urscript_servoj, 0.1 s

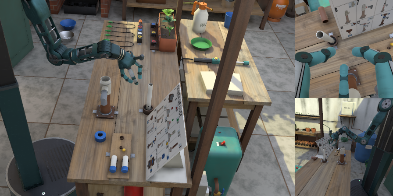R joints 45 11 107 36 -70 117, 468 -297 262, 33 -31 -89, -93 -25 -26, 38, tips 0 -28 153, 24 14 153, -24 14 153. Torso joints 832. Base. Camera -169 -1426 1253, 41 64 -65, 87 -48 7
servoj([0.7814, 0.1924, 1.8657, 0.6208, -1.2288, 2.0506])
rq_move(189)
set_thumb([0.000, -0.028, 0.153])
set_index([0.024, 0.014, 0.153])
set_middle([-0.024, 0.014, 0.153])
set_torso([0.832])
set_base([0.000, 0.000, 0.0000])

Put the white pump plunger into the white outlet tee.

servoj([0.7030, 0.4111, 1.5651, 0.5917, -1.2763, 2.1170])
rq_move(188)
set_base([0.000, 0.000, 0.0007])
